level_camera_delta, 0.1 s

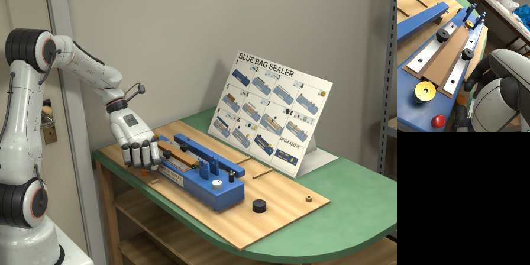R -216 931 1659, 1 100 -2, 61 -2 -80, 18, tips 24 39 154, 24 95 157, 9 62 106, -14 57 94, -30 55 85. Base. Camera 960, -2 44 90, 100 5 0

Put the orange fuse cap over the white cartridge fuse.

R500510500500500500500t500500500i500500500m500500500r500500499l500500500 B500500500
